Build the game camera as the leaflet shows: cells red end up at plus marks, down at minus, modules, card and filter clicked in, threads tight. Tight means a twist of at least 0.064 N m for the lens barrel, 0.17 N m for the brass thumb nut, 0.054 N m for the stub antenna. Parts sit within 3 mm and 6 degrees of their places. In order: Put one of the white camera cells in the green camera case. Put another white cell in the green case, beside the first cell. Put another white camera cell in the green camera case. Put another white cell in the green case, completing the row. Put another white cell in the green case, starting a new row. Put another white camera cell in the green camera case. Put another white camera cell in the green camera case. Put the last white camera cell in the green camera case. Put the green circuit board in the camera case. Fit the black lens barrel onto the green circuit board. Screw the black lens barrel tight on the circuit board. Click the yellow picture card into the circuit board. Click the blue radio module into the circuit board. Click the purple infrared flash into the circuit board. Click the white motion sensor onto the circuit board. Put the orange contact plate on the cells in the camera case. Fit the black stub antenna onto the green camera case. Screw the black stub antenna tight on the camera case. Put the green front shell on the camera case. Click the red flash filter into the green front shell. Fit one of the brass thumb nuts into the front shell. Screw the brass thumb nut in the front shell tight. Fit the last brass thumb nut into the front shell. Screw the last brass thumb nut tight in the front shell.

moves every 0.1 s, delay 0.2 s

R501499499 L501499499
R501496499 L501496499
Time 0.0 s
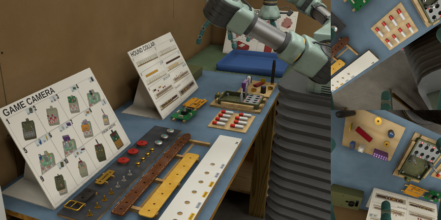C522 R612597696500600500446500416142t500418647i571541647m429541647e667563732 L551582620500600500554500584142t500582647i571459647m429459647e543542552

R501490499e499492500 L501490499e500492502
R501481499e498483500 L501482499e500484501
R501473498e498475499 L501473499e500476501
R501469498e498471499 L501469498e501472502
R501469498e498472499 L501469498e501472502
R500471499e498473499 L501471499e500474502
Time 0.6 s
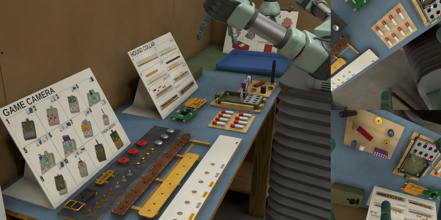C522 R612592696500600500446500416142t500418647i571541647m429541647e667558732 L551577620500600500554500584142t500582647i571459647m429459647e543537553

R500474499e498475500 L501474499e499476502
R500475499e499476500 L500475499e499476502
R501476499e499477500 L500476499e499476501
R501480499e499480501 L501480499e497479501
R501487499 L501487499e497487501
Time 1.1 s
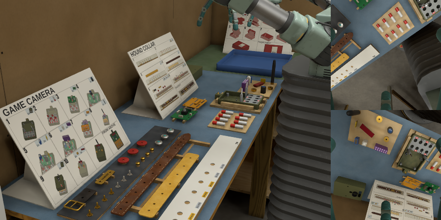C522 R612579696500600500446500416142t500418647i571541647m429541647e667546731 L551564620500600500554500584142t500582647i571459647m429459647e544525553

hold
hold
hold
hold
hold
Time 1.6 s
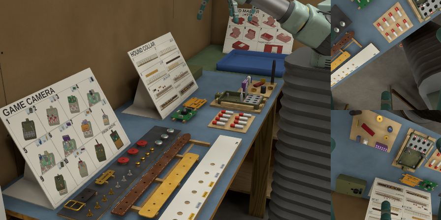C522 R612575696500600500446500416142t500418647i571541647m429541647e667541732 L551559620500600500554500584142t500582647i571459647m429459647e543519553

L502498498
B498494505
B496481515
B493466527
B490455535
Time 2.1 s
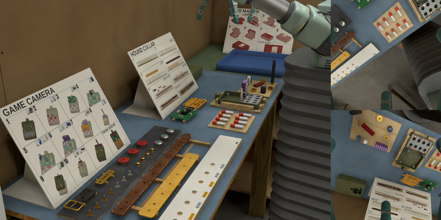C522 R612574695500600500447500416142t500418647i571541647m429541647e667541732 L551559619501600500553500585142t500582647i571459647m429459647e544519552

B489450538
B490452536
B492460530
B494473521
hold
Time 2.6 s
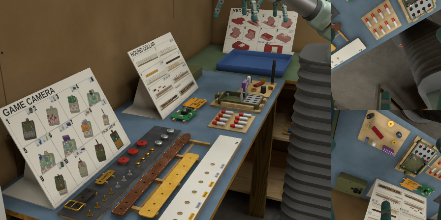C522 R618574708499600499457499410142t500418647i571541647m429541647e666541749 L568558625500600499543501590142t500582647i571459647m429459647e565519556

hold
hold
hold
hold
hold
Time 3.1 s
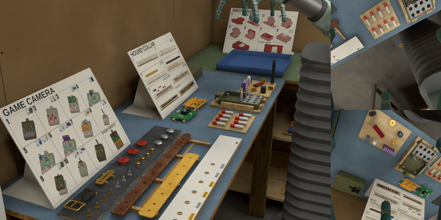C522 R615574707501600501460501408142t500418647i571541647m429541647e663540753 L567560623501600501540499592142t500582647i571459647m429459647e571519555

hold
hold
hold
hold
hold
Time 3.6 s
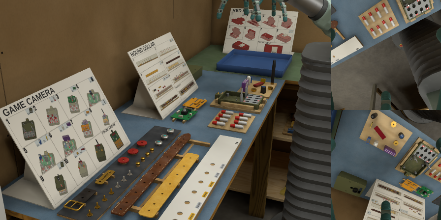C522 R617574710500600500460500408142t500418647i571541647m429541647e665541753 L569559625500600500540500592142t500582647i571459647m429459647e571519557

hold
hold
hold
hold
hold
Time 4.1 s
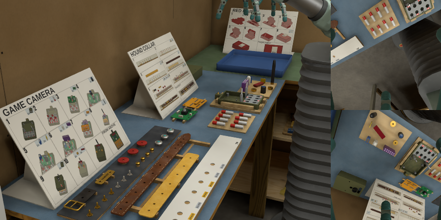C522 R617574709500600500460500408142t500418647i571541647m429541647e665541753 L569559624500600500540500592142t500582647i571459647m429459647e571519557

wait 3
L501499499
hold
Rt500505500i496498500m504498500 L501501499t500495500i495503500m505503500
Rt500512500i490494500m510494500 L500508499t500488500i489506500m511506500
Ri490494500m510494500 L499518500t500488500i490506500m510506500
Rt500510499i491495499m509495499 L498527501t500490500i491505500m509505500
